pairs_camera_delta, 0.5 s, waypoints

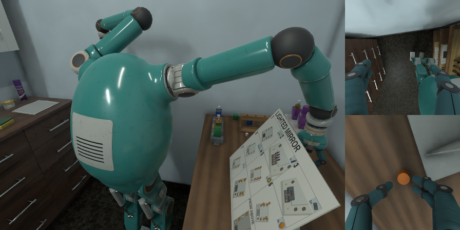R 497 190 707, 2 90 44, -82 -23 52, 41, tips 0 -29 146, 12 29 147, -12 28 147. L -368 -268 1098, 3 89 45, 91 16 -38, 126, tips 0 75 145, 12 -74 147, -12 -74 147. Base. Camera 559, -3 -90 -45

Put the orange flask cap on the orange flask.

R: position x=-3 y=+30 z=+12 rotation rx=+0.0 ry=+0.0 rz=+0.1 grip=+1 thumb thumb_x=+0 thumb_y=+0 thumb_z=+0 index index_x=+0 index_y=+0 index_z=+0 middle middle_x=+0 middle_y=+0 middle_z=+0 | L: position x=+0 y=+0 z=+0 | base forward=+0 left=+0 turn_left=+0.0
